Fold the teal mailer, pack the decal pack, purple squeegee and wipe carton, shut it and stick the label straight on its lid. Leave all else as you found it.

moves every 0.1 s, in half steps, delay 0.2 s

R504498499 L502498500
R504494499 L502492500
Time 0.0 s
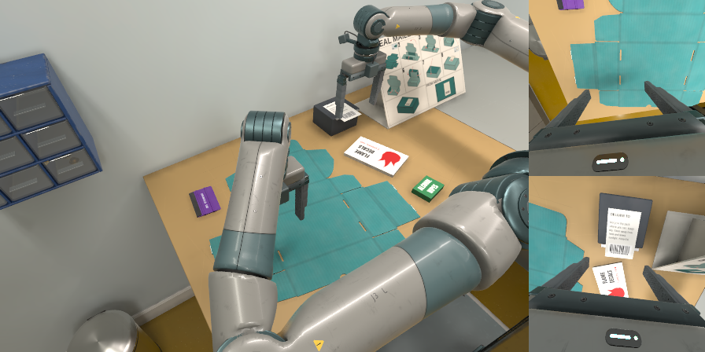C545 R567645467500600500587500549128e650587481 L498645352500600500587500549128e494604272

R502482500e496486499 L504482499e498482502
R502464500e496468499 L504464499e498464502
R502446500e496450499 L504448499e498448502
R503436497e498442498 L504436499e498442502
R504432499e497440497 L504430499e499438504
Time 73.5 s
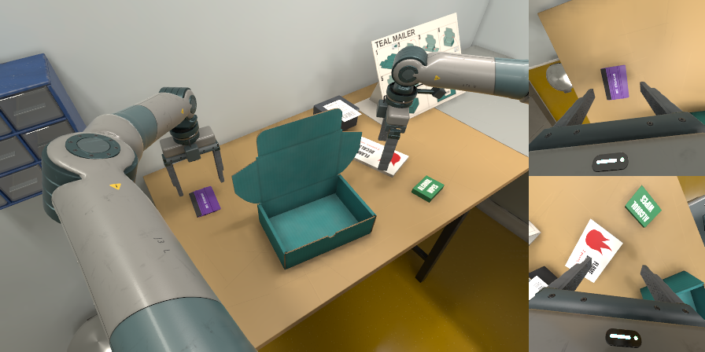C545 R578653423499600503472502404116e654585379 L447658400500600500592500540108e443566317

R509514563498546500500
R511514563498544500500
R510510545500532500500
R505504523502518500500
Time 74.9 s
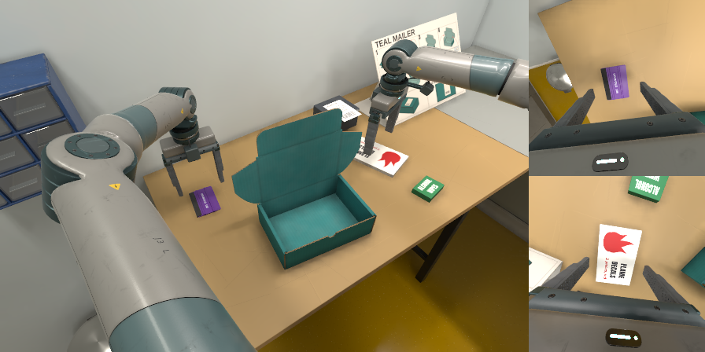C545 R581657440500600500434500425128e644587382 L447658400500600500592500540108e443566317

hold
hold
R502524498 L502524498
R503550497 L500548498500500500497
R503568497 L499568496
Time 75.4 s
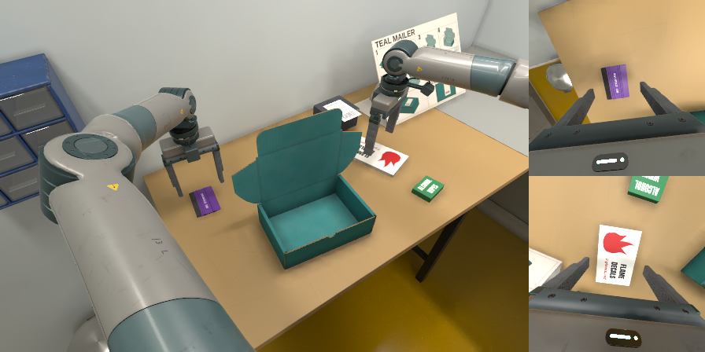C545 R581658440500600500434500425128e644587381 L447658400500600500592500540108e443567317

R502564500500502500500 L500566498500500500497
R500550498 L500552498
R501536496 L501536496502500502497
R501518496500500500500 L501518496
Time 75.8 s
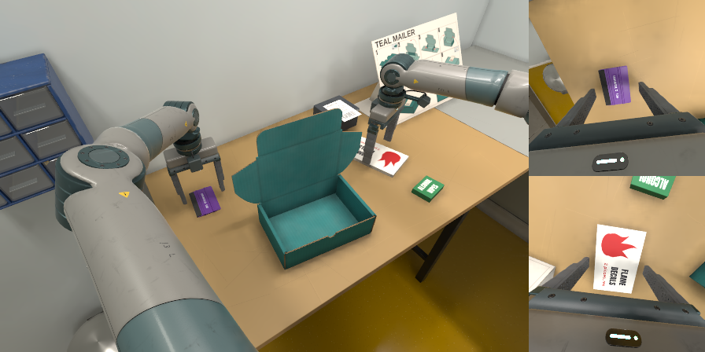C545 R581668440500600500434500425128e643592381 L447668400500600499592500540102e444573318

L501506496502500500497
L499500496500500500500
L500498498500500500497
L502498498
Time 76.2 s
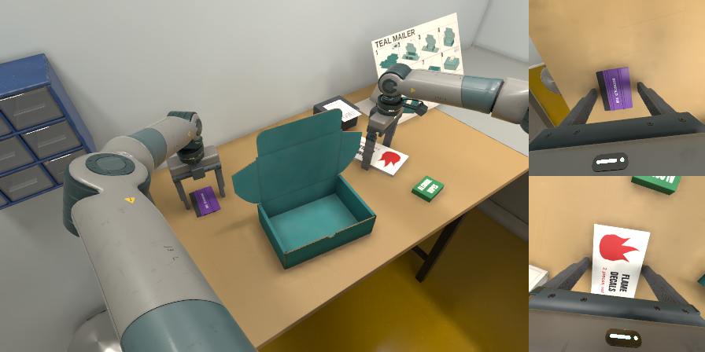C545 R582673440500600500433500425128e643594381 L447673399500600500592500540096e444576318

R500498498500500500497 L502498498500500500497
hold
R500498498500500500497 L501498496500500500497
R500496498500500500497
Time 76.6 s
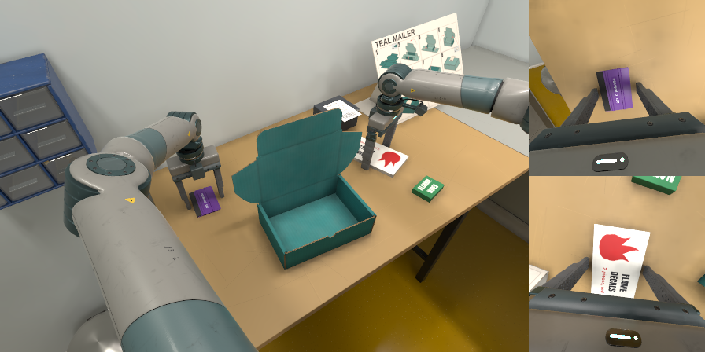C545 R581673440500600500433500425127e642594381 L447673400500600500592500540090e444576319

R500496498500500500497 L500498498500500500497
R500496498500500500497 L500498498
R500498498502500500497 L502498498500500500497
R501498496502500500497
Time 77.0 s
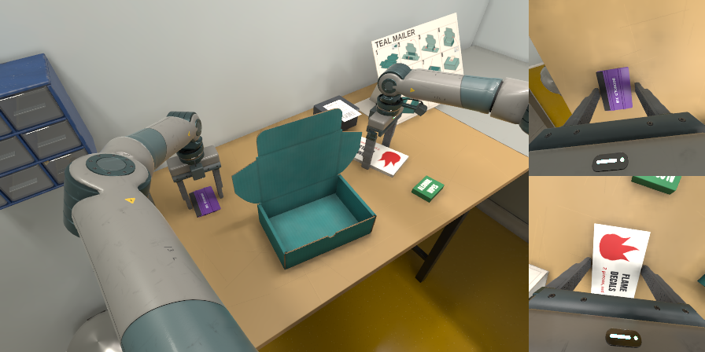C545 R581673440500600499433500425119e642594381 L447673400500600500592500540084e445576319

R501498496 L501498496500500500497
hold
hold
R500498498500500500497 L500498498500500500497
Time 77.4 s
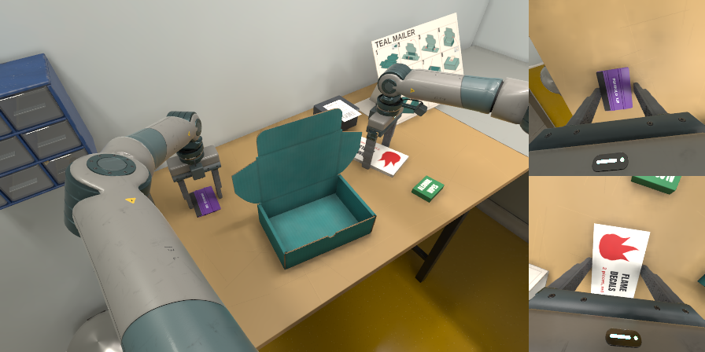C545 R581673440500600500433500425116e643594381 L447673400500600500592500540078e445576319

hold
R500498498500500500497 L500498498500500500497
hold
R502498498500500500497 L502498498500500500497
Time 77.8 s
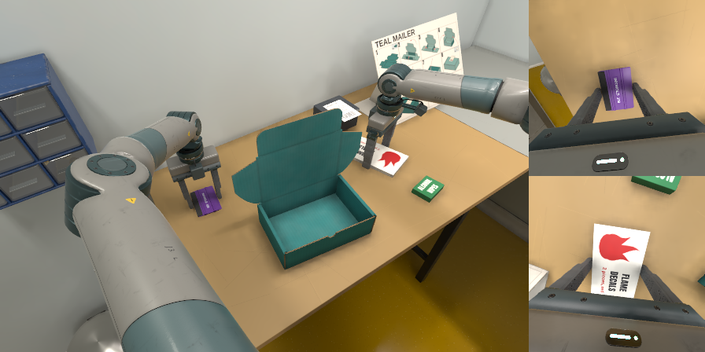C545 R581673440500600500433500425113e642594381 L447673399500600500592500540075e445576319

hold
hold
R500498498500500500497
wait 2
R500466498 L501466496
R501434496 L501438496
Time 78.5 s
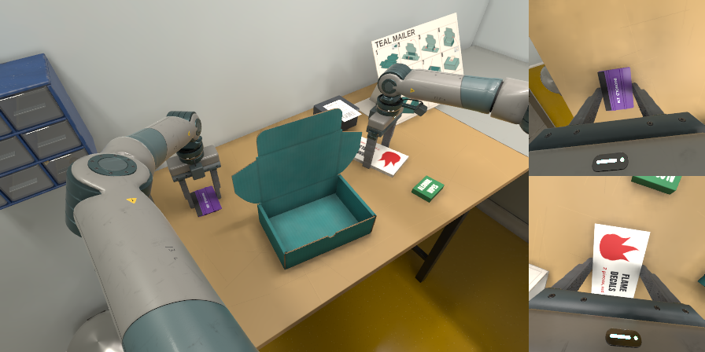C545 R581673440500600500433500425108e642594381 L447673400500600500592500540071e445576319

R502418489500498500500 L500418490
R505426474500494500500 L501426475e484452481
R508446449500486500500 L500438453e469450468
R512460422500478500500 L500448433500500500500e455448450
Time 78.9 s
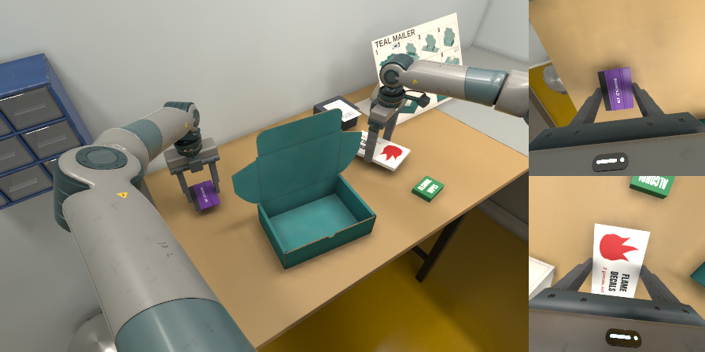C545 R581663439500600500434500425108e645589381 L447663399500600500592500540071e442568316

R515468397500472500500 L499454408
R517468380498468500500e570484481 L501454391
R518468372498466500500 L508458382
R519470369498464500500 L515462380
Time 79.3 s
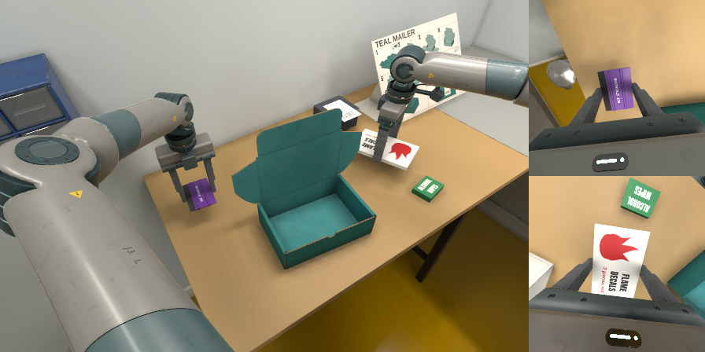C545 R583656428500600501443501418108e654587379 L447655389500600500592500540071e434560308

R518472372498464500500 L530472383
R512472373498464498500 L546480388e465472434
R489474380498460498500 L566490398e480474455
R460478388498458498500 L578496414e493478477
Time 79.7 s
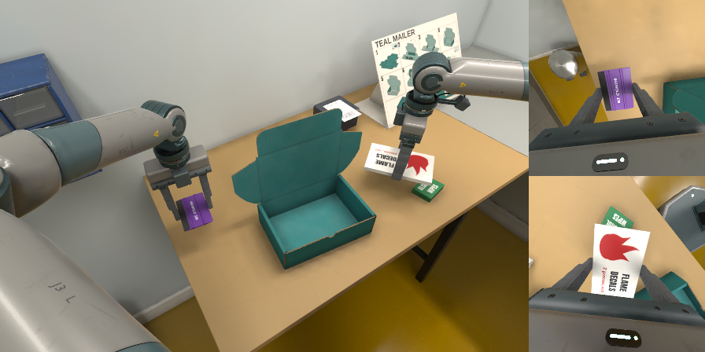C545 R586650403500600501464501407108e668584374 L451648366500600501592500540071e422551288

R422486412496458501500 L560498444
R395492437496460501500
R378496456498464500500
R373498461500464500500 L502500498
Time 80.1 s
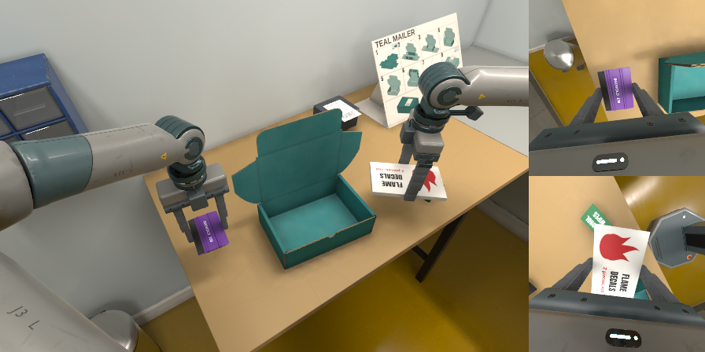C545 R581647386500600501486501401108e665583376 L461647353499600501592500540071e420548285

R373498461500464500500e371500527
R376498463500464500500e367500520
R376496463500466502500e372498513
R376498465500466502500e370502505
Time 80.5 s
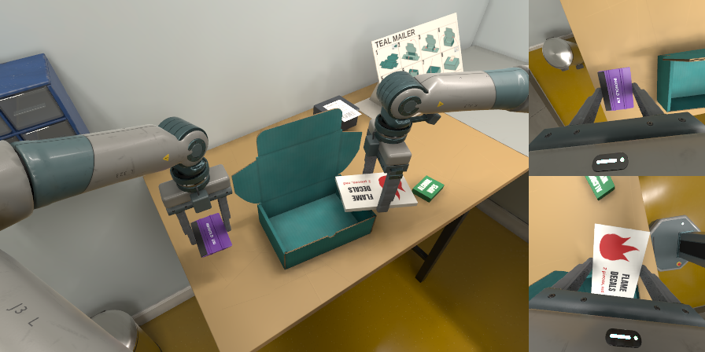C545 R558647379501600500509500400108e643584382 L462647352500600500592500540071e421548285

R376498465500466502500e373502498
R384498465500466502500e380500493
R421498476500476502500
R463496487
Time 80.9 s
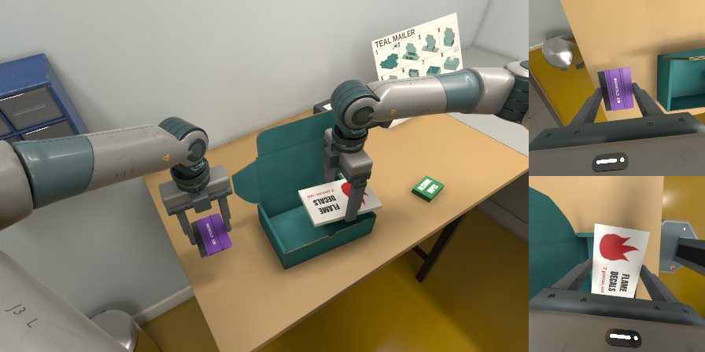C545 R536647373501600500530500405108e620584384 L462647352500600500592500540071e421547285

hold
hold
R504498499
hold
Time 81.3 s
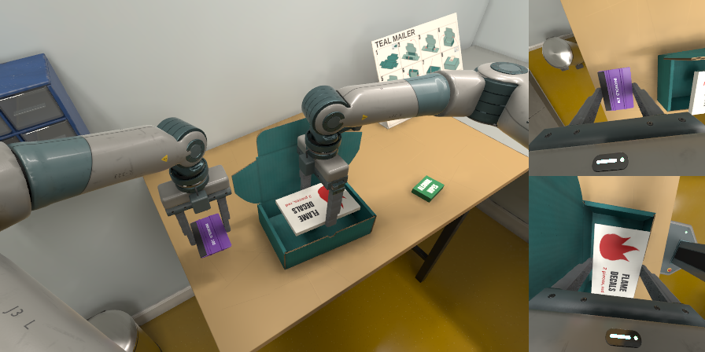C545 R525647370500600500540500408108e609583383 L462647352500600500592500540071e421548285

hold
R500510508
R497524517
R497538517
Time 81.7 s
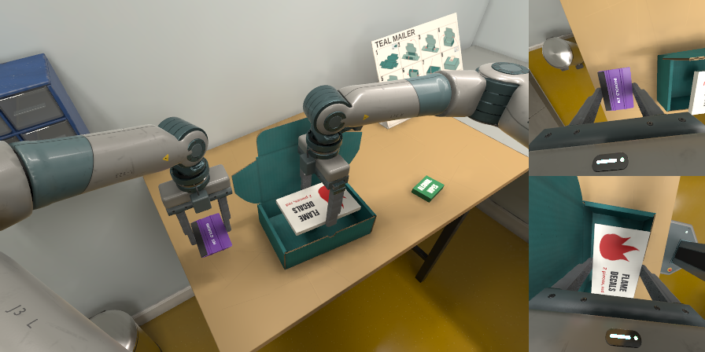C545 R525647370500600500540500408108e609583383 L462647352500600500592500540071e421548285

R498546509
R500558502
R502570500
R503576497
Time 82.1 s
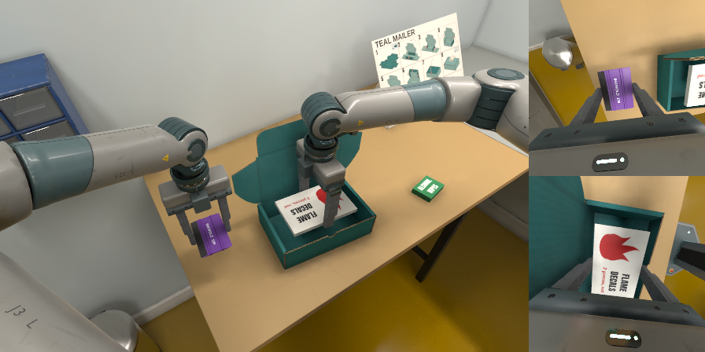C545 R524653373500600500540500408108e609587382 L462647352500600500592500540071e421548285

R503574497
R503560497
R502540498
R502520500
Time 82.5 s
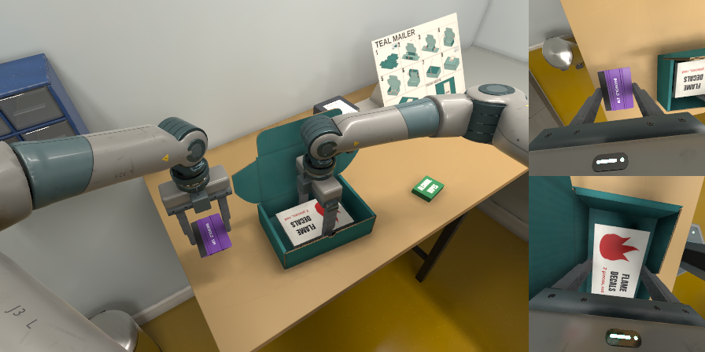C545 R524666373500600500540500408108e609594381 L462647352500600500592500540071e421548285

R502508500500500500508
hold
hold
hold
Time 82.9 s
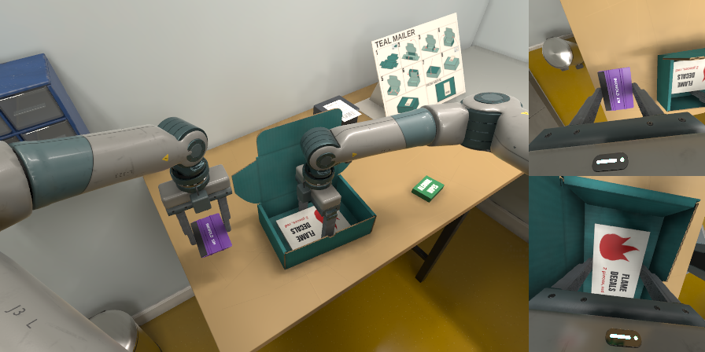C545 R524672373500600500540500408108e609598380 L462647352500600500592500540071e421548285

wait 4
R504496499
R506496499
hold
hold
hold
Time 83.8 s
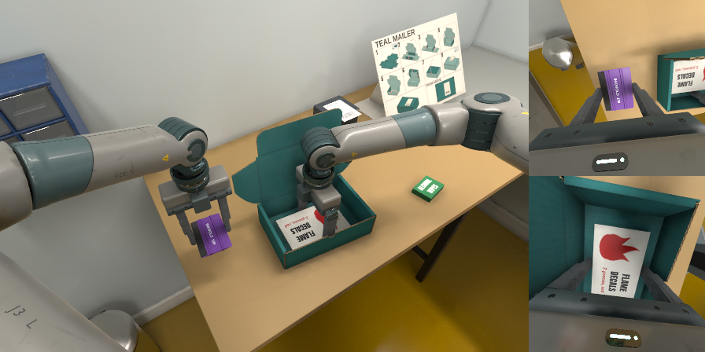C545 R524672373500600500540500408116e609598381 L462647352500600500592500540071e421548285

R502454498
R502410498
R503378497
R507382492
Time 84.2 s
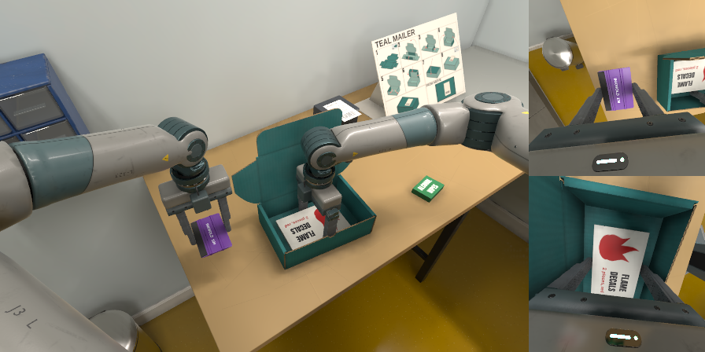C545 R525670373500600500540499408116e609597381 L462647352500600500592500540071e421548285

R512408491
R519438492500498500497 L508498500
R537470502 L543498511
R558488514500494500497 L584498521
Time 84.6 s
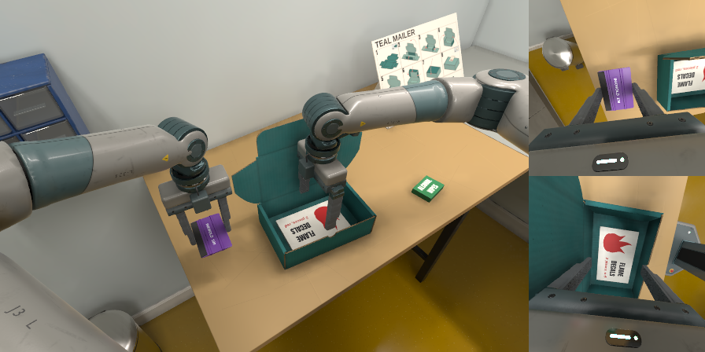C545 R525650372500600500540500408116e610585383 L462647352500600500592500540071e421548285

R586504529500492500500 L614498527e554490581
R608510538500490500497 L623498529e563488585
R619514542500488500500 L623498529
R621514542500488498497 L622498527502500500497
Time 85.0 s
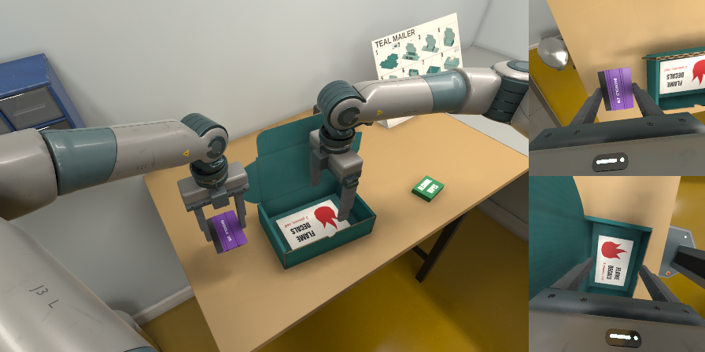C545 R534647374500600500543500410110e619583384 L473647355500600500592500540071e426547293

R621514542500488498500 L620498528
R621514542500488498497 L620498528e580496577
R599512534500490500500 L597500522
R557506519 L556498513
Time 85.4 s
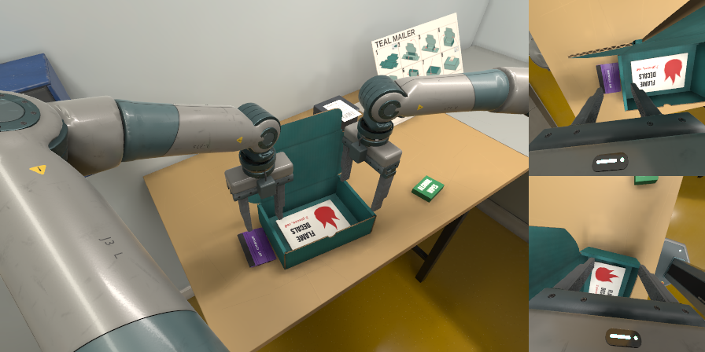C545 R555650382500600500549500413104e640585382 L495647360500600500592500540066e438545307

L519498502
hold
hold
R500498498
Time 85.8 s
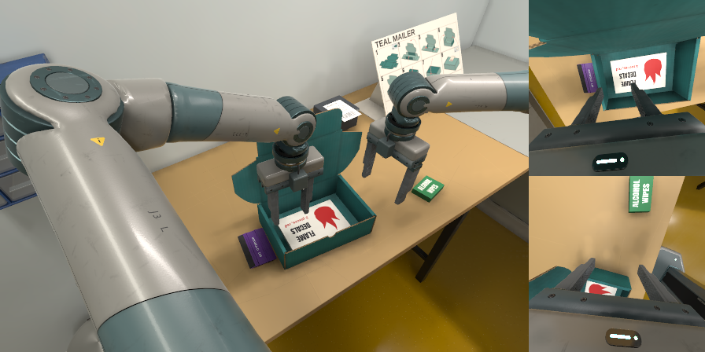C545 R568651387499600500553500415101e653585380 L508647364499600500592500540066e447544315

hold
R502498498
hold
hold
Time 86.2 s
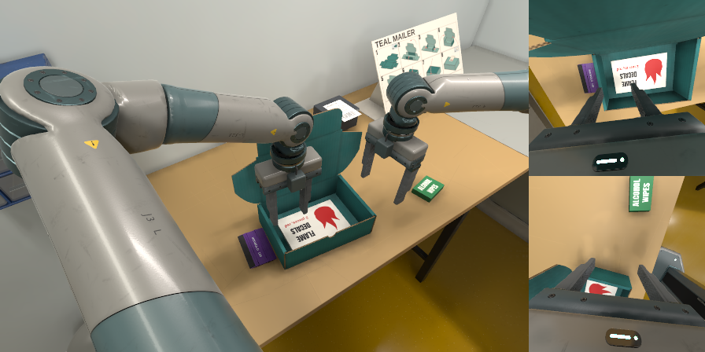C545 R568651387500600500553500415101e653585380 L508647364500600500592500540066e447544315

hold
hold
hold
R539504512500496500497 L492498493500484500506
